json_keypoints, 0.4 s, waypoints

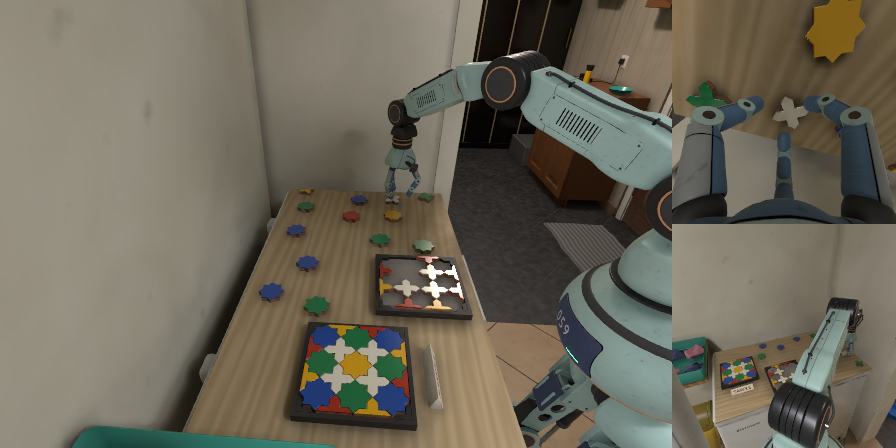R 413 -532 54, 0 0 -100, 99 -16 0, 53, tips 0 -35 147, 30 17 147, -30 17 147. Base. Camera 513 549 591, 8 -85 -52, -100 -8 -1
{"arm": {"points": [412.2, -532.7, 174.4, 376.6, -526.4, 54.3, 448.6, -538.0, 54.5], "thumb": [0.0, -34.6, 146.8], "index": [29.7, 16.9, 147.0], "middle": [-30.0, 17.2, 146.9]}, "base": [0.0, 0.0, 0.000]}

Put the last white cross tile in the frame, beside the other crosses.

{"arm": {"points": [411.2, -539.3, 164.9, 375.7, -533.8, 44.7, 447.9, -545.4, 45.1], "thumb": [0.0, -34.7, 146.8], "index": [29.9, 16.9, 147.0], "middle": [-29.9, 17.5, 146.9]}, "base": [-0.4, -0.2, 0.000]}
